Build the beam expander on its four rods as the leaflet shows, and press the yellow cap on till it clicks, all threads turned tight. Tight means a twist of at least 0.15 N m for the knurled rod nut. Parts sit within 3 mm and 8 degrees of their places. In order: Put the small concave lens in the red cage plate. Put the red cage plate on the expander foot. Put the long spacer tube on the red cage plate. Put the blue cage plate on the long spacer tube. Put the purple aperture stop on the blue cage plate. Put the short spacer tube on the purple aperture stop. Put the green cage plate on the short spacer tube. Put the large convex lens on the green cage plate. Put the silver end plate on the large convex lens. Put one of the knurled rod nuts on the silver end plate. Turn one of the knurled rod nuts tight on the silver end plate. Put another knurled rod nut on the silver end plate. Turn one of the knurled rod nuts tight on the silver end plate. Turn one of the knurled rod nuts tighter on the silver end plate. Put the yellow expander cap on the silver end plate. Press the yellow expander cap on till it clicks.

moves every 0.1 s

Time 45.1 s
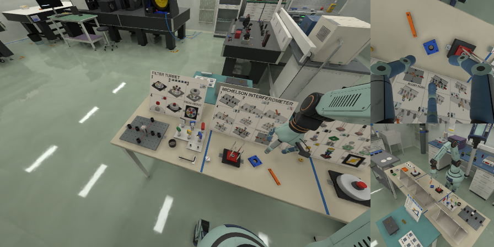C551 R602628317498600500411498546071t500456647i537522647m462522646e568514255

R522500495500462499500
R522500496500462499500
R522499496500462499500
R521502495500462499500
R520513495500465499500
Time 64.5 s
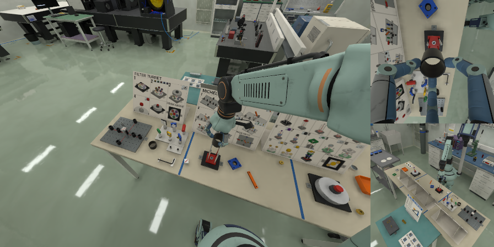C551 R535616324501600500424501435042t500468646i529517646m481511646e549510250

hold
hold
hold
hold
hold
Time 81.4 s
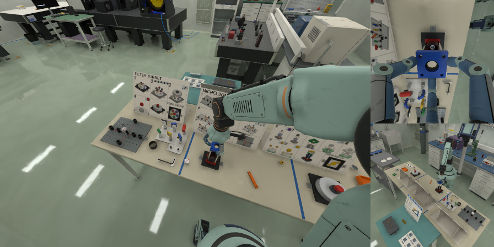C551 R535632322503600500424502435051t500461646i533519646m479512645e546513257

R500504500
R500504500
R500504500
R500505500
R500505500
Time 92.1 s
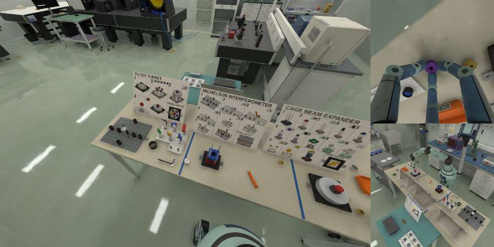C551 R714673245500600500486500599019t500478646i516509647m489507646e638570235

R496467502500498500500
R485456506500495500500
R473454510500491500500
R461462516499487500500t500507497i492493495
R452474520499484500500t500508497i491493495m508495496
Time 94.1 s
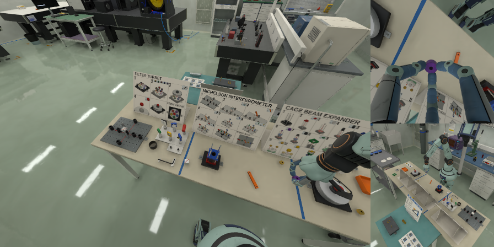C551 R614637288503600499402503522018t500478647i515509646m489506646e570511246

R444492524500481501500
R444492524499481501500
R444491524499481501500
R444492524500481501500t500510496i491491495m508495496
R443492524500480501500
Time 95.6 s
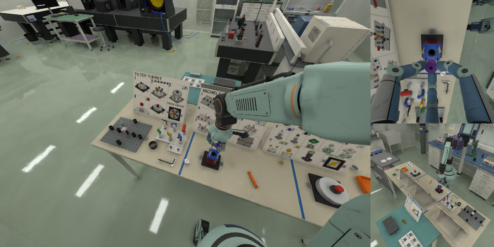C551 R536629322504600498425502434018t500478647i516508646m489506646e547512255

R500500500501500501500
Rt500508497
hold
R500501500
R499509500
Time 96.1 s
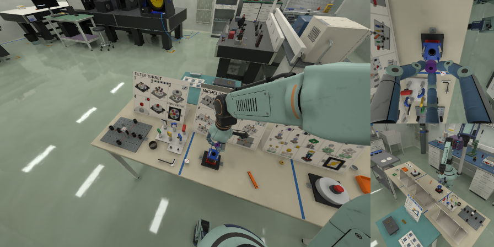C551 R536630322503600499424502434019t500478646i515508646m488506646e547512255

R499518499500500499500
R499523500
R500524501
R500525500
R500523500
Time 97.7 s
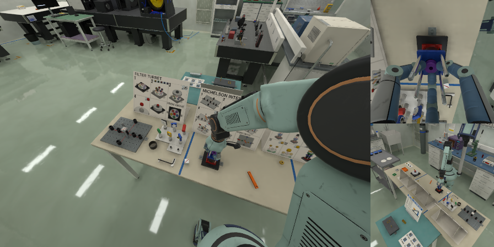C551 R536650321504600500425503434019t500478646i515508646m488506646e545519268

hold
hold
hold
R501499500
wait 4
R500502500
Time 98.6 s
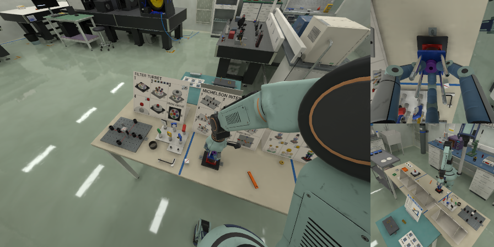C551 R536649321504600500425503434019t500478646i515508646m488506646e545519268

hold
R500502500
R500503500
R500503500
R500500500
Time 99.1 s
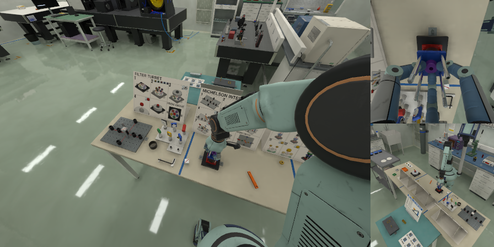C551 R536650322504600500425503434019t500478646i515509646m488506647e545519269

R500499500t500508497i493492496m506497497
hold
hold
hold
hold
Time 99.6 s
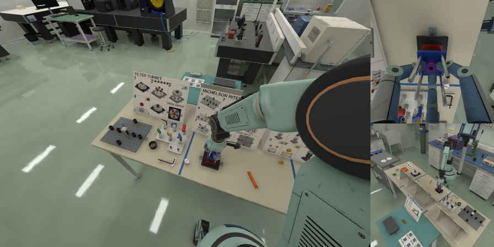C551 R536650321504600500425503434019t500478646i515509646m489507646e545519268

Rt500506498i494494497m504497498
Rt500502499i498498499m501499499
Rt500499500i501501500m499501500
Rt500497500i503502500m497502500
Rt500495500i504502500m496503500
Rt500494500i506503500m490506500
Rt500498500m492505500
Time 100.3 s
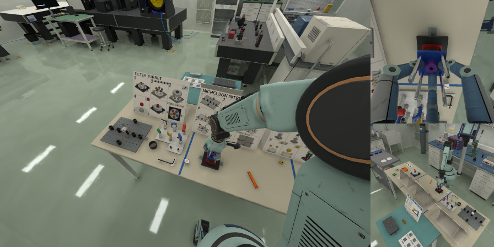C551 R536650321504600500425503434030t500473646i520511646m484510646e545519268

Rt500501500m494503500
hold
hold
Rt500505500i496498500m504497500
hold
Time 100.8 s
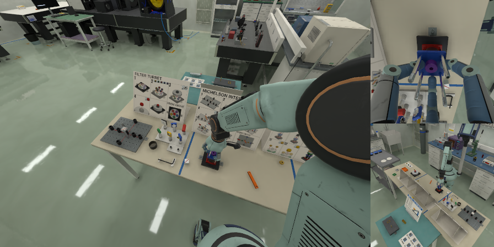C551 R536650321504600500424503434032t500476646i521512647m480512647e545519268

Rt500505500i496498500m504498500
Rt500505500i496497500m504498500
Rt500505500i496497500m504498500
Rt500500499i496497500m504498500
Rt500499500i500500499m504497500
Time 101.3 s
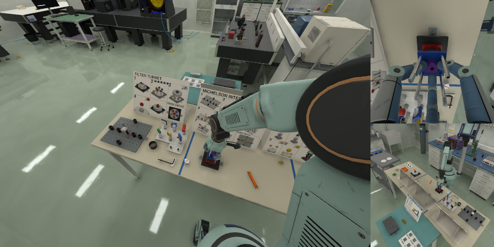C551 R536650321504600500425503434022t500479647i517510647m485509647e545519268

Rm504497500
Rt500501500i498499499m501500500
Rt500505498i493496498m504498498
Rt500508497i490494496m507497496
Rt500507497
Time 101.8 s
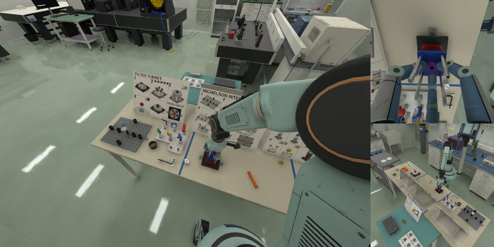C551 R536650321504600500425503434019t500480647i516509646m488507646e545519268

Rt500503499i496497499m503498499
Rt500499500i501500500m499500500
Rt500497500i503501500m497501500
Rt500495500i505502500m495502500
Rt500493500i507504500m491505500
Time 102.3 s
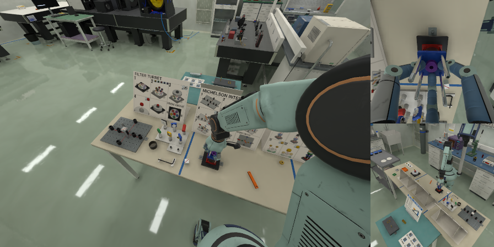C551 R536650321504600500425503434027t500476647i519511647m484509646e545519268

Rt500495500i505503500
Rt500499500i502501500
hold
Rt500502500
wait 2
R500484500
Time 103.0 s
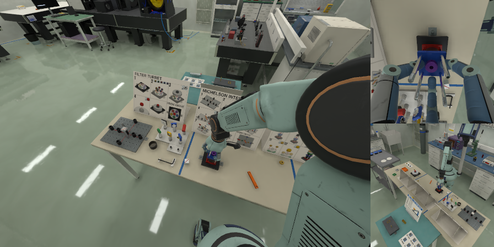C551 R536650321504600500425503434035t500474647i522513646m478513646e545519268

R500466500
R500452499
R496449500500501500500t500494500i505503500m495503500
R475467507500506500500t500482500i515509500m485509500
R453493514499511501500
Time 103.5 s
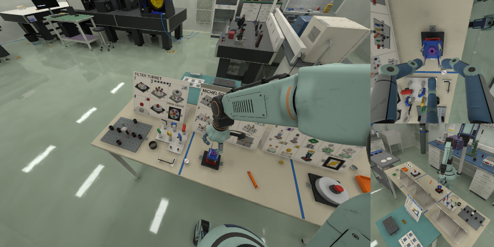C551 R531629323504600501422503437048t500467647i527516647m472516647e545513257

R443507519499514501500i510506500
R440508519500514501500
R442508517501514501500
R441508517501514502500
R441508518501514502500
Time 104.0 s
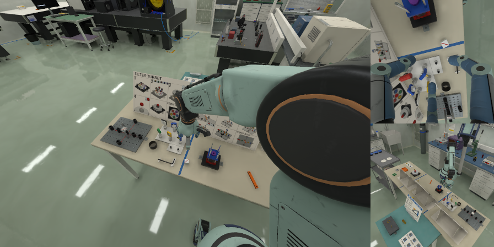C551 R501633333503600499409503459070t500456647i537522647m463521646e531521269

R442508518501514502500
R441509518501514502500
R442509518501514502500
R442510517501514502500
R443513517501514502500
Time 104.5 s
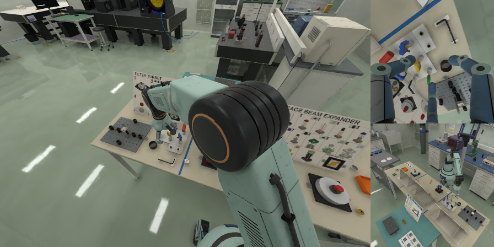C551 R470637342502600499401501484070t500456647i537522647m463521646e514536279

R447522516501513501500
R453532515500511501500
R464544512500508502500
R477550508501505502500
R488543504501503501500
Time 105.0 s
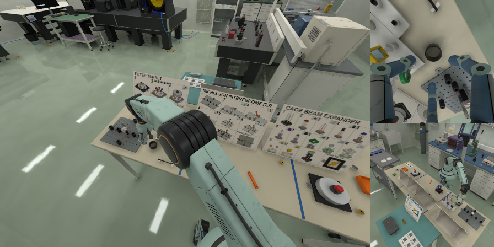C551 R448655349501600499400501502070t500456647i537522647m463521646e499559288

R496532502
R500517501
hold
hold
R503504498
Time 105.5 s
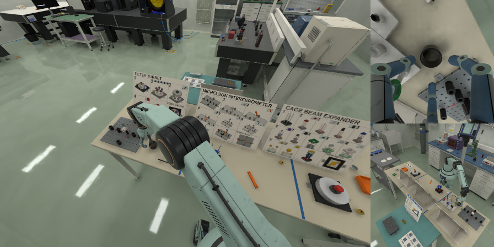C551 R447664350500600500400500504070t500456647i537522647m463521646e497564289

R505508496
R504511497
R501513499501500501500
R500513500
R500510500500500500500
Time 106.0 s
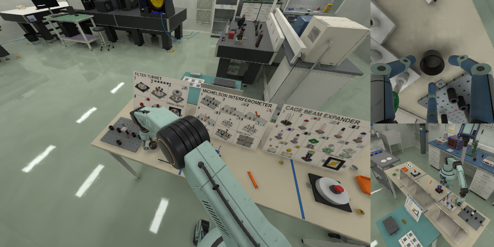C551 R448670349499600500400499504070t500456647i537522647m463521646e498565290

R500506500
hold
hold
Rt500505500i496497500m504498500
hold
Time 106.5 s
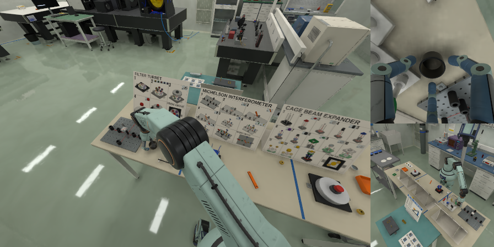C551 R448671349500600500400500504066t500459647i536520647m464521646e497566290

Rt500505500i496497500m504498500
Rt500505500i495498500m504498500
Rt500505500i495498500m504498500
Rt500505500i495498500m504498500
Rt500505500i496497500m504497500
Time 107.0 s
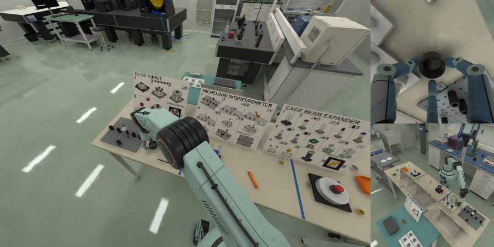C551 R448671349500600500400500504052t500466647i529517647m470518646e497566290

Rt500505500i496497500m504497500
Rt500500499i500499500m504498500
Rt500498500i501500500m504498500
Rm504498500
Rm504498500
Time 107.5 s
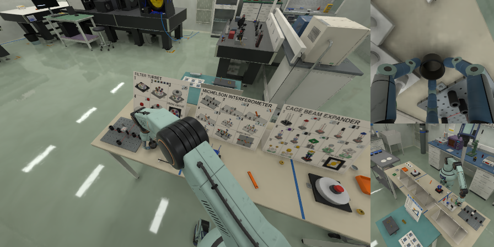C551 R448671349500600500400500504047t500467647i529516647m475514647e497566290

Rm504498500
Rm504497500
Rt500501500i498499500m501499500
Rt500505499i494497498m504497498
Rt500509497i489494496m508495496
Rt500510497i488493496m511494495
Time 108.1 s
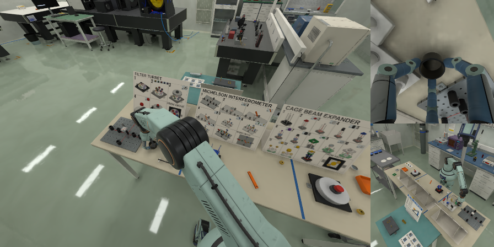C551 R448671349500600500400500504043t500468647i528516646m478512646e497566290

hold
hold
R502484499
R505467498500501500500m510495496
R515456496500504500500
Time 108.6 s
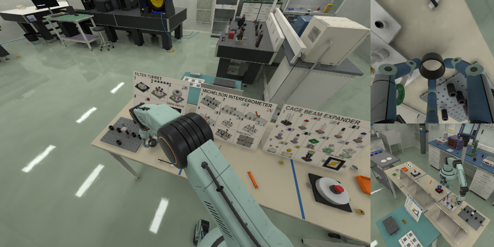C551 R450662348499600500400499505043t500468646i527516646m478512646e499561289

R526453493500507500500
R538457490500510500500
R548466487499512500500
R554473486499514499500
R556476485499515499500
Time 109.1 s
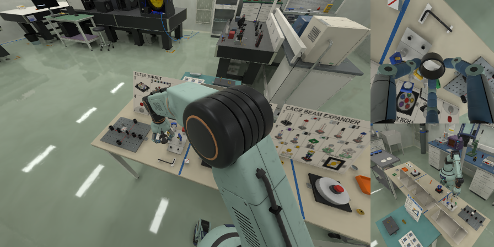C551 R473643341499600501403499526043t500468646i527516646m479512646e514537280

R556478485499515499500
R555478485499514500500
R556478485499514500500
R557478485499515499500
R555479485499515499500
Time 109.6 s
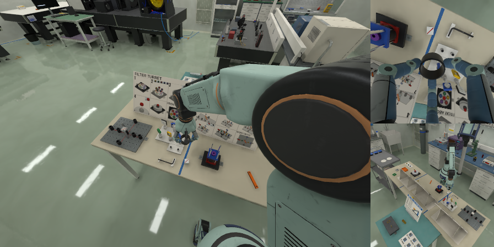C551 R502631333499600501414499551043t500468646i527516646m479512646e532521268

R555479485499514499500
R556478485499515499500
R556479485499515499500
R555486485499514499500
R549496487499513499500
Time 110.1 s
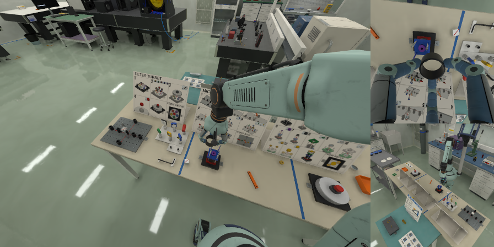C551 R532621325499600500430499572043t500468646i527516646m479512646e546511254

R532509492500509499500
R515519497500504499500
R504515499
hold
hold
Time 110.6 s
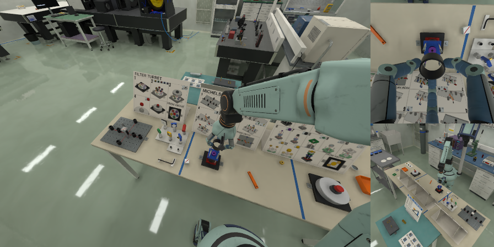C551 R538626323499600500435499576043t500468646i527516646m479512646e549511253

R500501500
hold
R499502501499500500500
R499503500
R500505500
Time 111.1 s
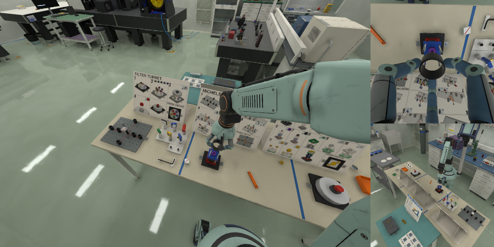C551 R538628323499600499435500576043t500468646i527516646m479512646e548512255

R500505500
R500505500
R500505500
R500505500
R500504500
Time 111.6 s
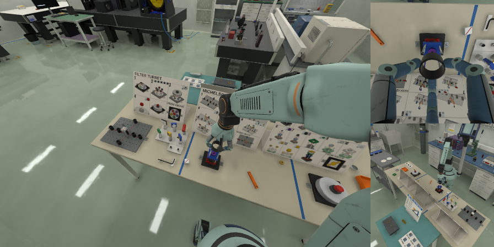C551 R538630323499600499435500576043t500468646i527516646m479512646e548512256

R500504500
R500505500
R500505500
R500505500
R500505500
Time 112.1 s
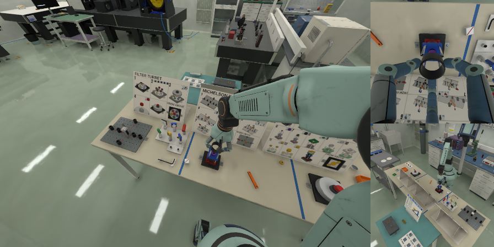C551 R538633323500600499435500576043t500468646i527516646m479512646e548513258

hold
hold
hold
R500509500
R500519500
R500525500
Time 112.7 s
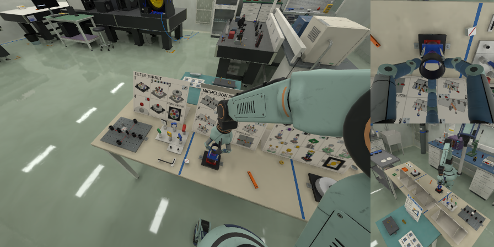C551 R538637323500600499435500576043t500468646i527516646m479512646e548515261

R500524500i489492496m510496496
R500522500
R500517500
R500509500
hold
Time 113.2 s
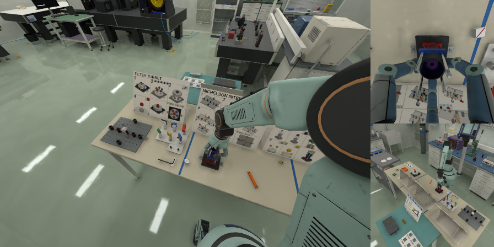C551 R538648323500600499435500576043t500468646i528516646m479513646e547518267

hold
R500500500t500507498i491494497m507497497
Rt500502499i497498499m502499499
Rt500499500i501501500m499501500
Rt500497500i503502500m497502500
Rt500495500i504502500m496502500
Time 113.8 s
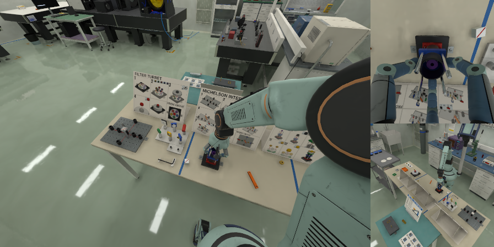C551 R538648323500600499435500576048t500466646i530517647m477514646e547518268

Rt500492500i506503500m489506500
Rt500496500i503502500
hold
hold
hold
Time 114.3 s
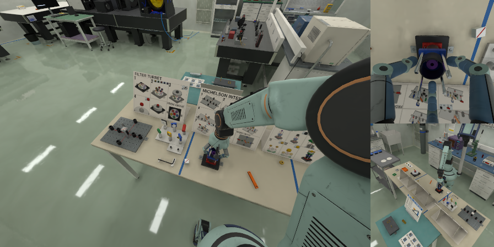C551 R538648323500600499435500576062t500461646i534519647m467520646e547518268

R500484500
R501467500
R506456498500503500500
R514455497500507500500t500494500i506503500m494503500
R534470494500515500500t500491500i508504500m492504500
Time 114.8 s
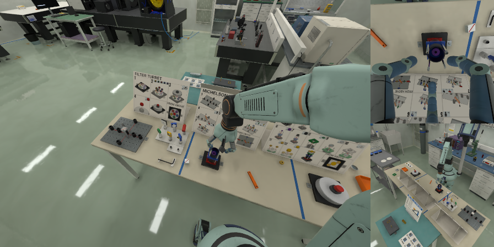C551 R542629322499600500441499580068t500457646i536521647m464521646e549512256

R552490492499522500500i507504500
R561499491499526499500
R563500491500528499500t500499500
R561501490500528499500
R561501490500527499500
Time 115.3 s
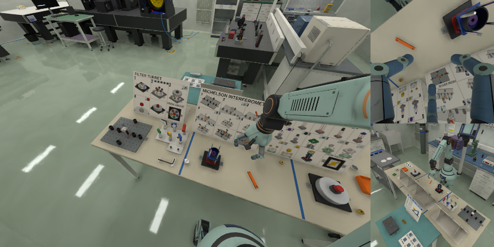C551 R574628317499600500486500599079t500452646i541524647m459523646e558511251

R562500490500527499500
R562500490499528499500
R563501490499528499500
R562501491500527498500
R562500490500528498500
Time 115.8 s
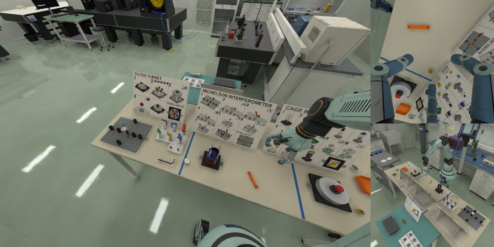C551 R608628311499600500536500593079t500452646i541524647m459523646e568513252

R560502490500527499500
R555513492500524499500
R548525493500521499500
R529530496500513499500
R513528498500506499500
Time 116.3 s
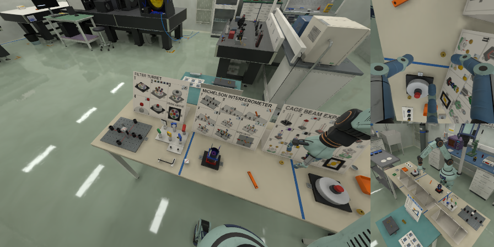C551 R630638307499600500567501575079t500452646i541524647m459524646e582520258

R503516500
R500505500
hold
hold
hold
B500498500
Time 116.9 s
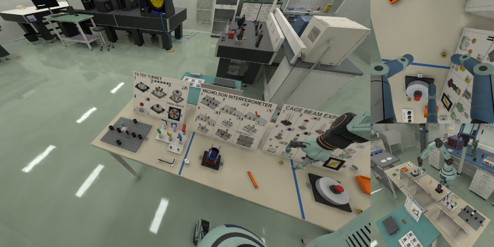C551 R631640307500600500567500574079t500452646i541524647m459524646e584521259

B501495500
B502492500
B503488500
B504484500
B505481500
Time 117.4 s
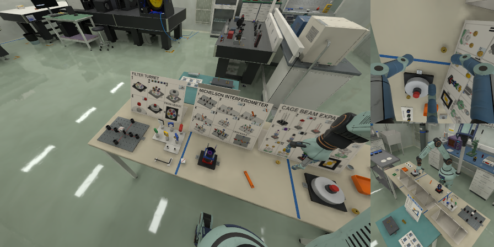C551 R631640307500600500567500574079t500452646i541524647m459524646e583521259

B505479500
B506476500
B507473500
B507470500
B507468500
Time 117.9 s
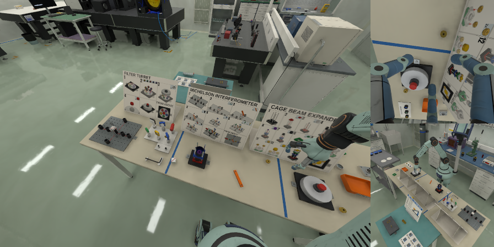C551 R631640307500600500567500574079t500452646i541524647m459524646e582521259

B508466500
B509464500
B509463500
B509463500
B509462500
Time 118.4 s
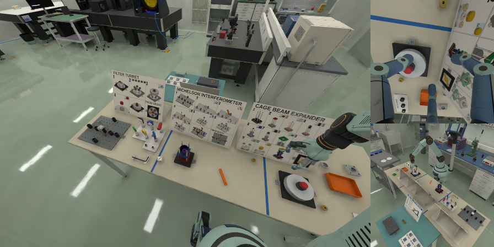C551 R631640307500600500567500574079t500452646i541524647m459524646e582521260

B509461500
B509461500
B510461500
B509462499
B509463499
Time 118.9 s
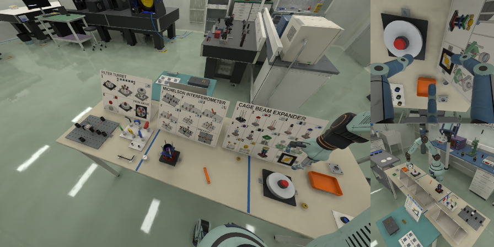C551 R631640307500600500567500574079t500452646i541524647m459524646e582521259

B509464500
B508465500
B507467500
B507469500
R499500500 B507472500
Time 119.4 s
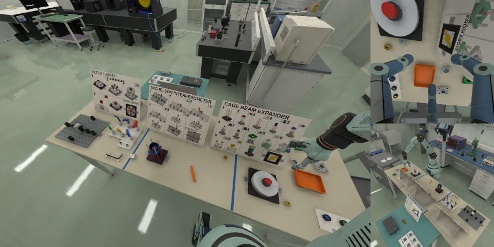C551 R631640307500600500567500574079t500452646i541524647m459524646e582521260

B507474500
B506477500
B505480500
B504483500
B503486500
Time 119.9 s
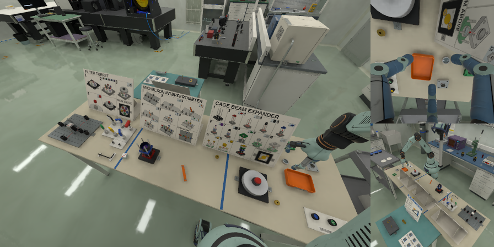C551 R631640307500600500567500574079t500452646i541524647m459524646e583521260

B502489500
B502493500
B501496500
hold
hold
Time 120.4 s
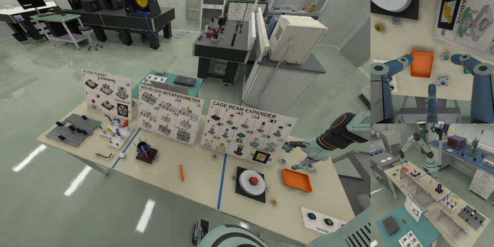C551 R631640307500600500567500574079t500452646i541524647m459524646e584521259

R500498499
R501486499
R505477500
R520490509
R535510520
